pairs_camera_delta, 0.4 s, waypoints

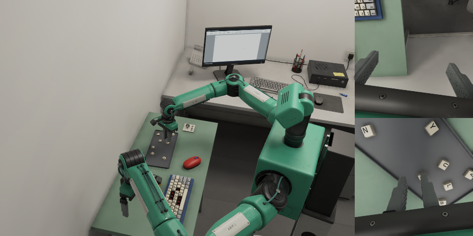R -55 111 1958, -3 81 58, -70 -44 56, 22. L -160 312 1326, -4 80 59, -43 52 -74, 110. Base. Camera 1317, 4 -80 -59

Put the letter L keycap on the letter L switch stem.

R: position x=-10 y=-35 z=+75 rotation rx=+0.8 ry=-11.1 rz=-8.1 | L: position x=+0 y=+0 z=+0 | base forward=+0 left=+0 turn_left=+0.0
